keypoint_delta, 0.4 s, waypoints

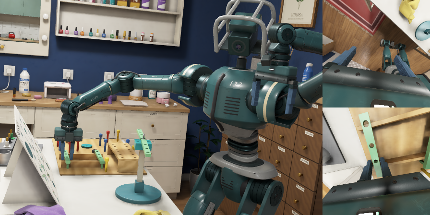R -341 555 1739, 0 100 0, 95 1 30, 24. L 342 185 1250, 0 100 0, -64 0 77, 110. Base. Camera 603, 2 17 98, 100 -10 0

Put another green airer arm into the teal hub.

R500500500523500507477500493
